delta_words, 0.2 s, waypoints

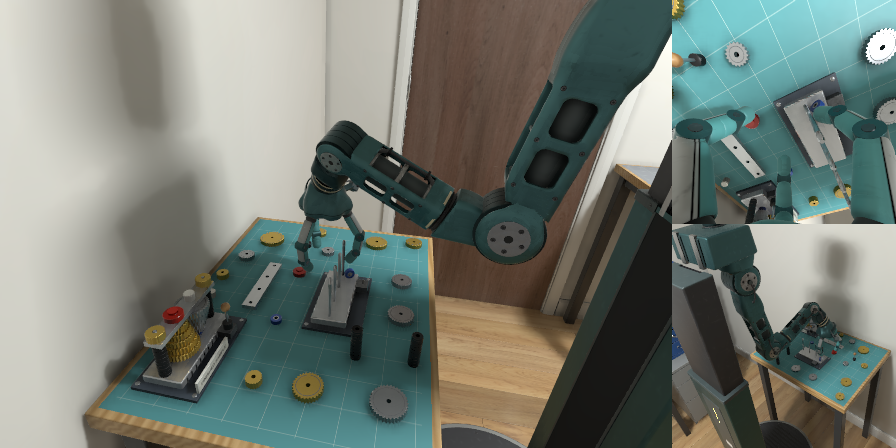R -11 394 623, 0 100 0, 37 0 -93, 78, tips 0 -47 152, 41 24 152, -41 24 152. Base. Camera 461, 1 47 88, 100 -3 0

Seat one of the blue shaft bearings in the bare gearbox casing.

R down 6 tipaway 0 open 1t500500500i500500500m500500500 B500500500
